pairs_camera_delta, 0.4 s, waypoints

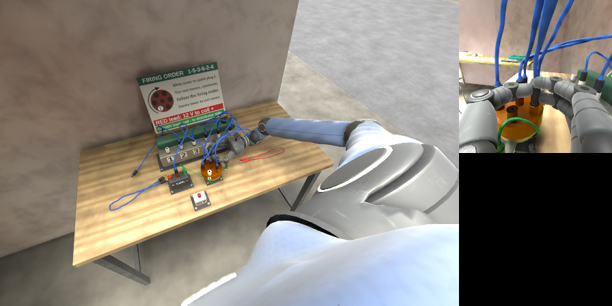R -92 11 994, -88 36 -32, -48 -67 56, 4, tips 0 -16 159, 15 5 159, -15 16 160. Base. Head -38 50. Camera 900, 0 -64 -77

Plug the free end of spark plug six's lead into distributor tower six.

position x=+1 y=+10 z=+9 rotation rx=-0.2 ry=+0.1 rz=+0.0 grip=-4 thumb thumb_x=+0 thumb_y=+19 thumb_z=-13 index index_x=+0 index_y=-14 index_z=-9 middle middle_x=+0 middle_y=-18 middle_z=-9 | base forward=+0 left=+0 turn_left=+0.0
